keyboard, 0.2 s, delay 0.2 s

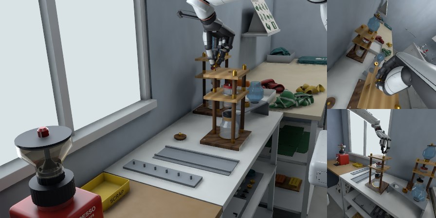R 214 232 1348, 0 100 0, 67 0 74, 6, tips 22 51 176, 34 77 178, 9 80 177, -14 61 80, -31 59 72. Base. Camera 593, -1 31 95, 100 5 0

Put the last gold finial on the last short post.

> a1 f3 x6
